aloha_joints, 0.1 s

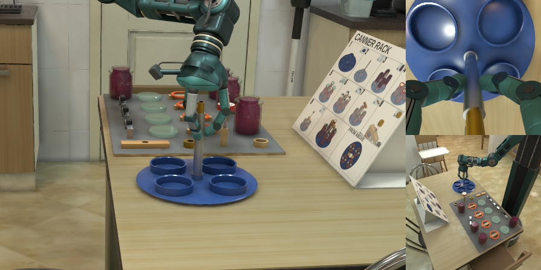R joints 53 27 64 -37 -87 -94, 310 -396 112, 5 3 -100, 74 67 6, 13, tips 0 -17 152, 14 8 151, -10 6 149. Torso joints 783. Base. Camera -174 -1592 509, 36 88 -30, 93 -36 5
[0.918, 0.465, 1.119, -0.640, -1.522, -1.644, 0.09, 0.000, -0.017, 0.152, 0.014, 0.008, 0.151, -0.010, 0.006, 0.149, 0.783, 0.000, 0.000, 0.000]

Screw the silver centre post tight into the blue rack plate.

[0.923, 0.569, 0.942, -0.601, -1.735, -1.243, 0.10, 0.000, 0.011, 0.135, -0.016, -0.009, 0.127, 0.016, -0.009, 0.129, 0.783, 0.000, 0.000, 0.000]
